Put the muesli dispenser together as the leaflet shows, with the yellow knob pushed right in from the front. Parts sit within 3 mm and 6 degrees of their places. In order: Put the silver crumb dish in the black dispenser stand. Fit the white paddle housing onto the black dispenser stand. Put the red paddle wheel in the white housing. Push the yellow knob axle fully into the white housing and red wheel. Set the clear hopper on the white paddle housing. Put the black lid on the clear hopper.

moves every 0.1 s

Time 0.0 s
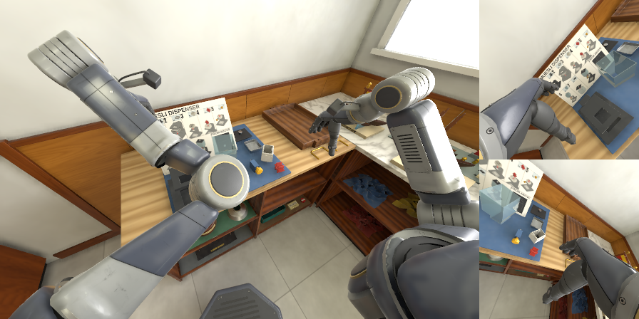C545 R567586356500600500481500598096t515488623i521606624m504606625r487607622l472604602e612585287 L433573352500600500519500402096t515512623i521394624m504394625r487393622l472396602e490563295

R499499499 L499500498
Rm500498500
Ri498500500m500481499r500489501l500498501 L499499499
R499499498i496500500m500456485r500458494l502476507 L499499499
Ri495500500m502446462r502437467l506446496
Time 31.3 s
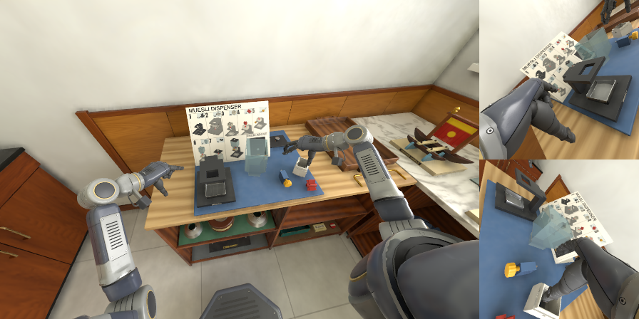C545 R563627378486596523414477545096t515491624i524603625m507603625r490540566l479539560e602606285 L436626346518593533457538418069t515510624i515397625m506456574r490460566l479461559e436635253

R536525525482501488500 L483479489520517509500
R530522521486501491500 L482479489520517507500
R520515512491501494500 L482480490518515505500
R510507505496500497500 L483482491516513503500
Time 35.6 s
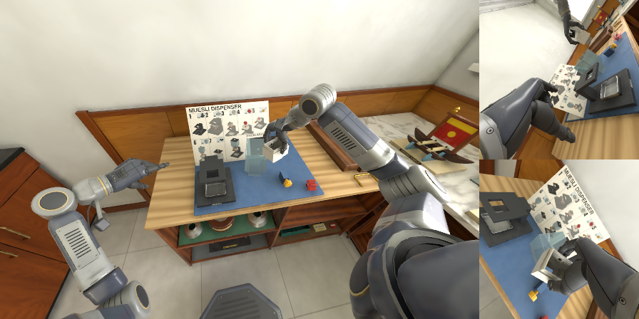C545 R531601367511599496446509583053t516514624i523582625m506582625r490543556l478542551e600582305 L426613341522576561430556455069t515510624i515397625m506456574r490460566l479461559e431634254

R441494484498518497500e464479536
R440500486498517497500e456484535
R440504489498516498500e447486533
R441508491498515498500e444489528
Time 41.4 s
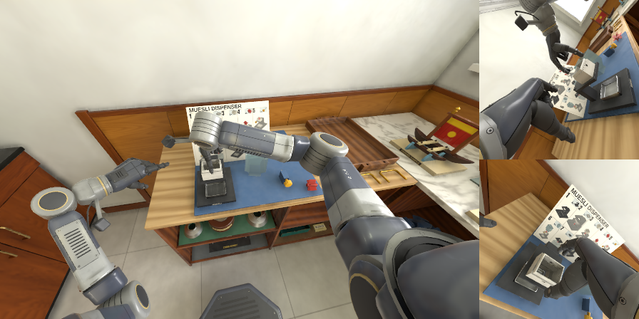C545 R473609357503600499481501598083t515498625i524596626m506596626r490541565l478539558e554574328 L426613341522576561430556455069t515510624i515397625m506456574r490460566l479461559e431634254

R510497501t500511500m500489500
R523494503t500510500i500490500m500488500
R536491505t500510500i500490500m500489500
R548490508t500509500i500491500m500495500e541500492
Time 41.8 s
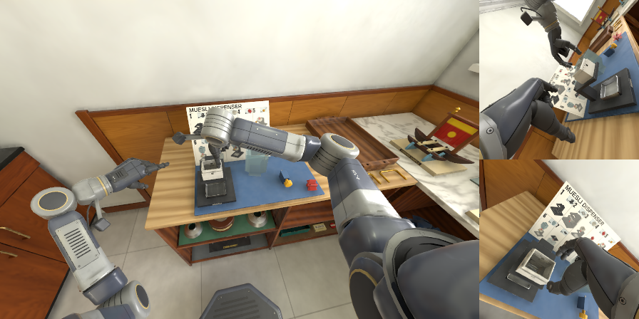C545 R482607359502600499481501598055t515511625i524582626m506580626r490540566l478539559e562575327 L426613341522576561430556455069t515510624i515397625m506456574r490460566l479461559e431634254

R555490509t500503500i500495500m500496500e546499488
R558491510498501500500t500503500i500498500e547502484
R559494509496502500500i500497499m500497499e543504481
R559498509494503499500t500510499i500494499m500494499r500500498l501500498e540505479
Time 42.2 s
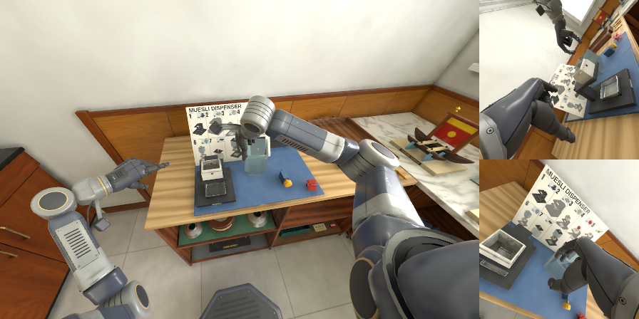C545 R506604363502600497483504598044t515517625i524576626m506576625r490540566l478539559e582576320 L426613341522576561430556455069t515510624i515397625m506456574r490460566l479461559e431634254

R558502508492503499500t500501500i500500499m500499500r500500501l501500500e534504479
R557508507490504499500i500502500m500502500r500500501e528505480
R556515506489505499500m500503500l500500501e524507480
R554521506488505499500e520509481
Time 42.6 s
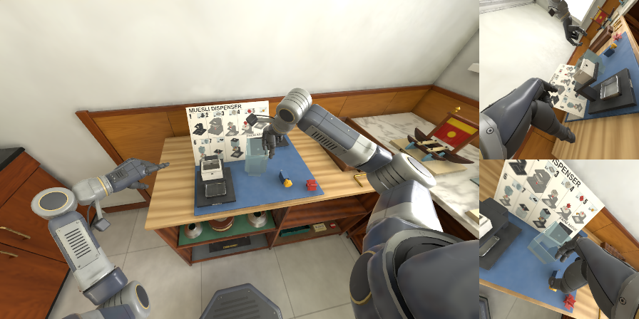C545 R528606366503599485488516598041t515519625i524575625m506575625r490540566l479539559e596579310 L426613341522576561430556455069t515510624i515397625m506456574r490460566l479461559e431634254

R552526505488505499500e516510483
R550531504488505499500e512511485
R549533503488505499500e509510487
R548535503489505499500e507509489
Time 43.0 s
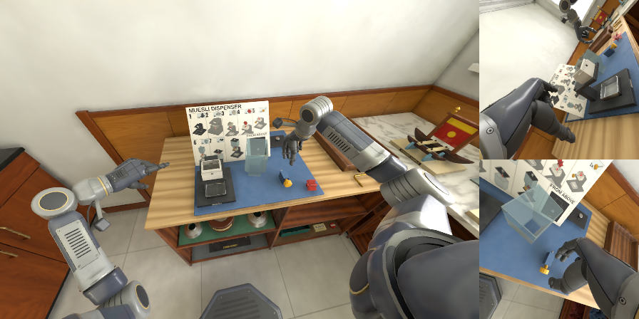C545 R553620368501593464496536593043t515518625i524575625m506576625r490540566l479539559e602583303 L426613341522576561430556455069t515510624i515397625m506456574r490460566l479461559e431634254

R547535504490504500500e505509491
R547535504492503500500e503509493
R547533504494503500500e502508494
R542529503496502500500e501507495
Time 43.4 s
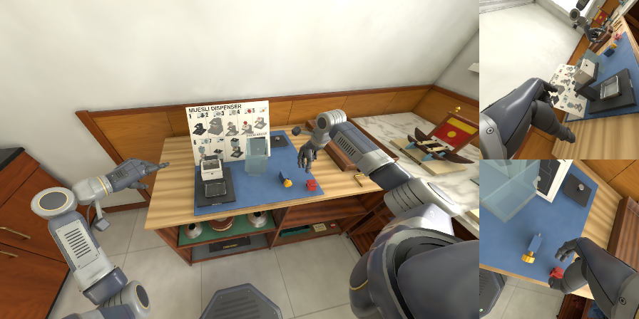C545 R574636369499588452501548588043t515518625i524575625m506576625r490540566l479539559e604587299 L426613341522576561430556455069t515510624i515397625m506456574r490460566l479461559e431634254

R535524502498501499500e501505496
R522515501
R510507500
hold
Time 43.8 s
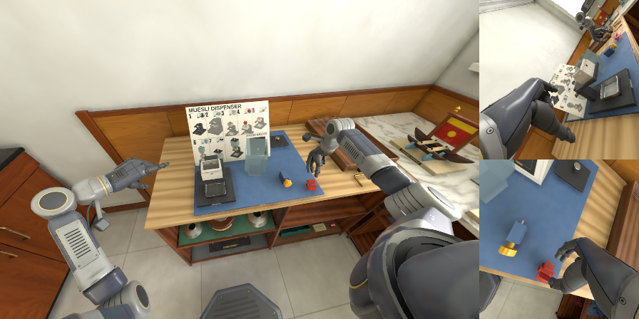C545 R584643370499587450502550587043t515518625i524575625m506576625r490540566l479539559e604589297 L426613341522576561430556455069t515510624i515397625m506456574r490460566l479461559e430634254

R500500499
hold
R500499499
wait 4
R498498499
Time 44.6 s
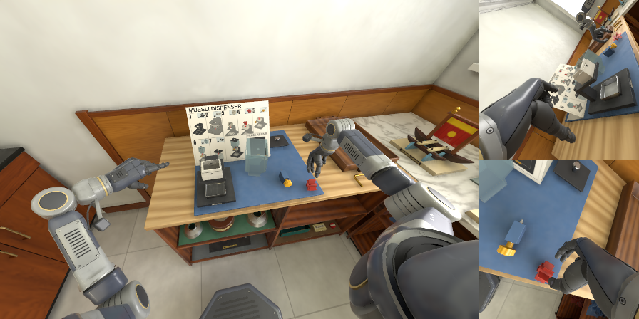C545 R585643370499587450502550587043t515518625i524575625m506576625r490540566l479539559e605589297 L426613341522576561430556455069t515510624i515397625m506456574r490460566l479461559e431634254

R497498499
hold
hold
hold
R500503497t500507499i500496500m500495500
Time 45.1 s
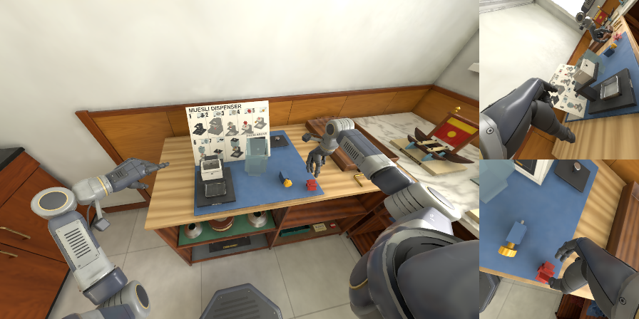C545 R584643370499587450502550587042t515518625i524575625m506576625r490540566l479539559e604589297 L426613341522576561430556455069t515510624i515397625m506456574r490460566l479461559e431634254

R499507495
R499513491t500506500i500496500m500495500
R499518488t500503500i500496500m500495500
R499515490t500503500i500496500m500495500
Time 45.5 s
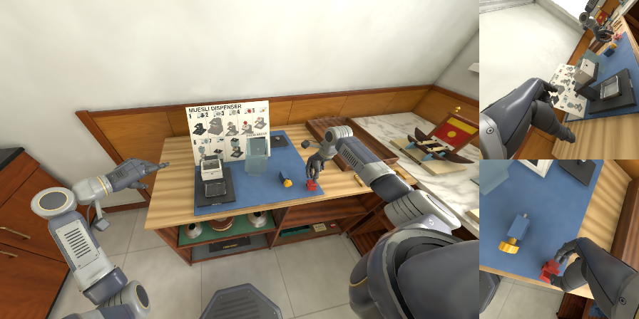C545 R584650367499587450502550587029t515525624i524569625m506569625r490540566l479539559e605592294 L426613341522576561430556455069t515510624i515397625m506456574r490460566l479461559e431634254

R499509493t500503500i500496500m500495500
Rt500503500i500496500m500495500
Rt500504500i500496500m500495500
R500501499t500505500i500496500m500495500
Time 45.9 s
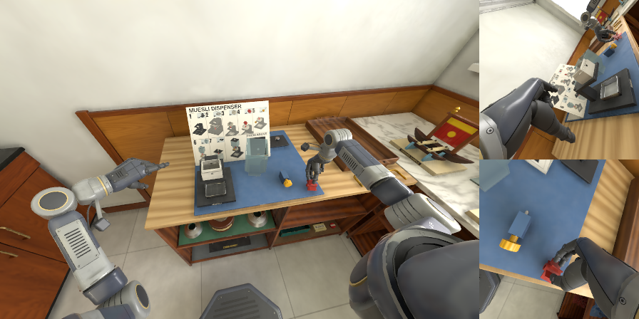C545 R584651366499587450502550587022t515526625i524564625m506562625r490540566l479539559e605594293 L426613341522576561430556455069t515510624i515397625m506456574r490460566l479461559e431634254

Rt500506500i500496500m500495500
Rt500505500i500496500m500495500
Rt499505500i500496500m500495500
Rt499505500i500496500m500495500
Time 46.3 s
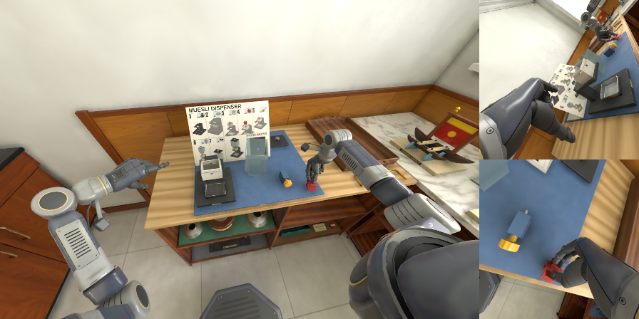C545 R584651366499587450502550587010t515533625i524560625m506557625r490540566l479539559e605594293 L426613341522576561430556455069t515510624i515397625m506456574r490460566l479461559e431634254

Rt500505500i500496500m500495500
Rt500505500i500496500m500495500
Rt500505500i500496500
Rt500501500i500495500m500499500
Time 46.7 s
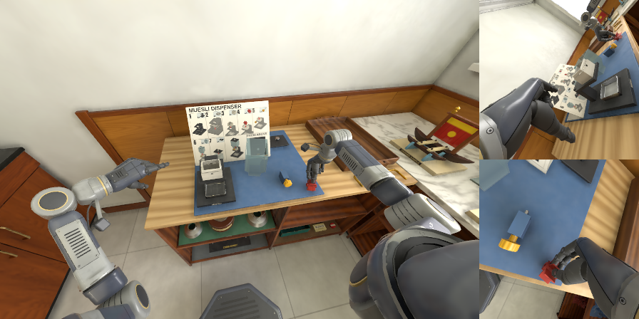C545 R584651366499587450502550587001t515537625i524555625m506552626r490540566l479539559e605594293 L426613341522576561430556455069t515510624i515397625m506456574r490460566l479461559e431634254

Ri500495500
Rt501509497i499499499m500496498r500500499
R499497499t501515495i499498498m499493496r500500497l500500498
R499494499t502518494i498496498m499491496l501500497
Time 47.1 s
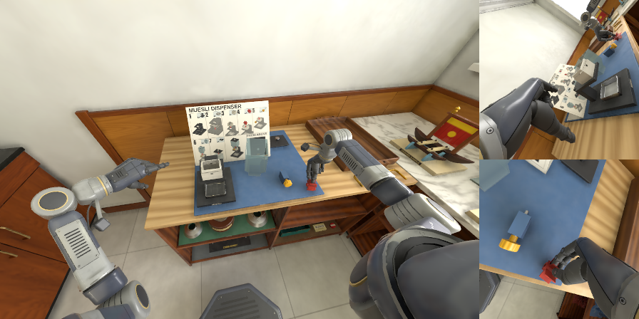C545 R584651366499587450502550587000t515539624i524554625m506552626r490540564l479539558e605594293 L426613341522576561430556455069t515510624i515397625m506456574r490460566l479461559e431634254

R495487498500498500500i498494498r500500497
R489478498501495501500t501515495i498493497r500500497l501501497
R478468497503491501500r500500497e503488504
R468462496504486501500m499492495r500500497l500500498e502485507
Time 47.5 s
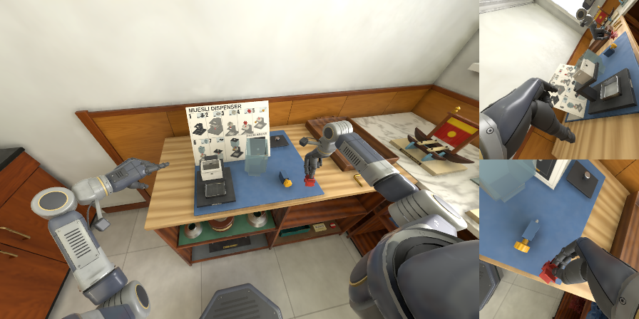C545 R579642365502588452495548588000t515539625i523554625m506551626r490540561l479540555e606591294 L426613341522576561430556455069t515510624i515397625m506456574r490460566l479461559e430634254

R461459495505482501500r500500497l500500498e499486510
R457457496505479502500e496487513
R456457496506477503500i499494498r500501498l500501498e494486515
R456458496506475504500e493484516
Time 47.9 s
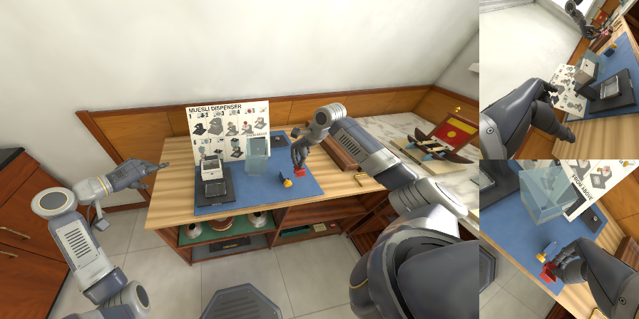C545 R560622364514592464463539584000t515540625i523555625m506551625r491541558l479540552e605585298 L426613341522576561430556455069t515510624i515397625m506456574r490460566l479461559e431634254

R457459496506474505500
R458461497505474505500r499501499l500501499
R457463497505474506500
R456466497504474507500
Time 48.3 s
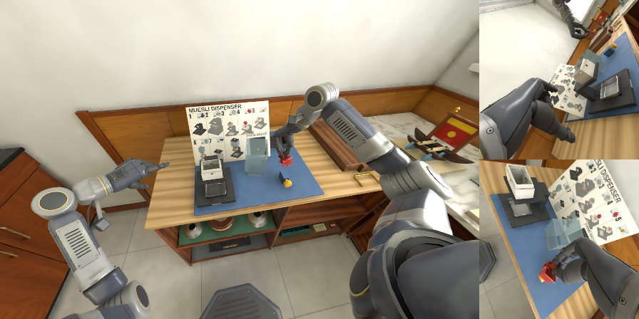C545 R541606364518596478429528565000t515540625i523555625m506551626r490542557l478542551e600579306 L426613341522576561430556455069t515510624i515397625m506456574r490460566l479461559e431634254

R455471496504473507500t500514495r500501499e479490521
R454474496503473507500e477489521
R451480496503474507500e473493521
R448485495502474508500e469495521
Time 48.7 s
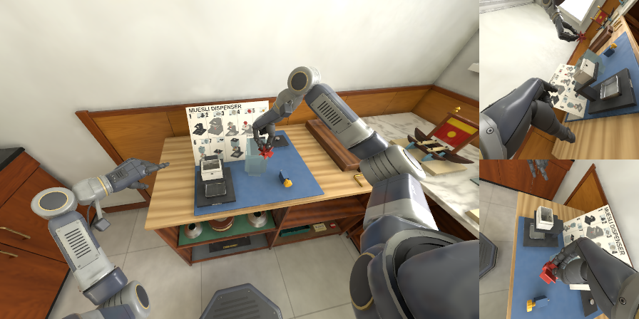C545 R520596363515598490407517532000t515540625i523554625m506551626r490542556l478542551e590575315 L426613341522576561430556455069t515510624i515397625m506456574r490460566l479461559e431634254

R446492494501474508500
R445496493500475508500
R443501492500475507500
R443505491500476507500
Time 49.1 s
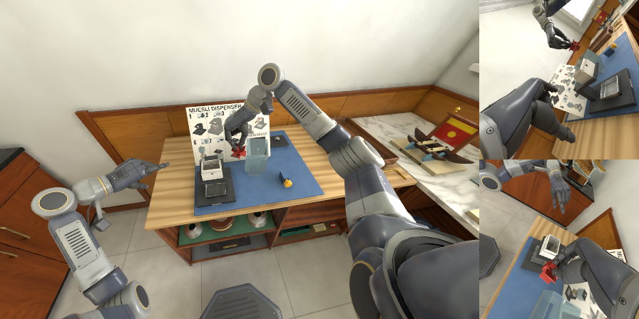C546 R495595361507600494400507495000t515540625i523554625m506551626r490542556l478542551e573575323 L426613341522576561430556455069t515510624i515397625m506456574r490460566l479461559e431634254

R446508491499479506500e456501511
R451509491499483505500e459499508
R461508493499487504500e465498505
R471506494499491503500
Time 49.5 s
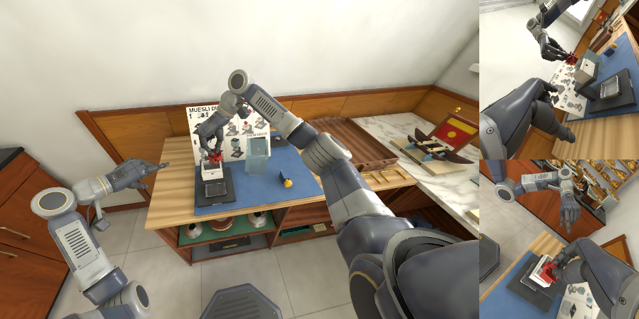C546 R477599358502600493404500472000t515540625i523554625m506551626r490542556l478542551e556575327 L426613341522576561430556455069t515510624i515397625m506456574r490460566l479461559e431634254

R484503496500495502500
R493501498
R499500499500499501500
hold
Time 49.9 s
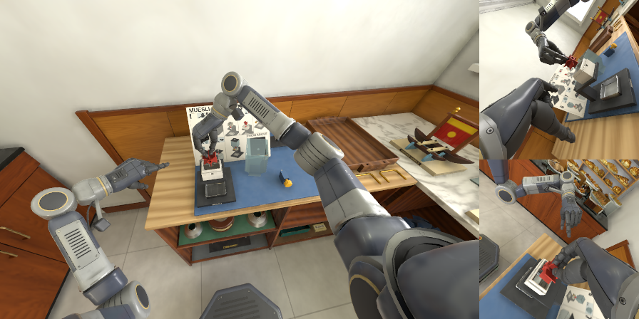C545 R472600357501600493406498467000t515540625i523554625m506551626r490542556l478542551e551575328 L426613341522576561430556455069t515510624i515397625m506456574r490460566l479461559e431634254

R501500499
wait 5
R502499498
hold
R502500499
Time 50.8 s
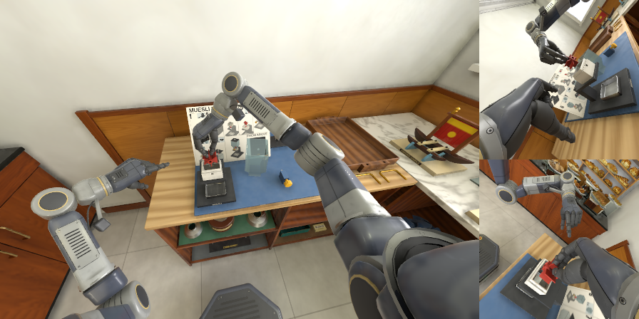C546 R472600357501600493406498467000t515540625i523554625m506551626r490542556l478542551e552575327 L426613341522576561430556455069t515510624i515397625m506456574r490460566l479461559e431634254

R501500499
hold
hold
R501501498501499500500
R500504498502498501500
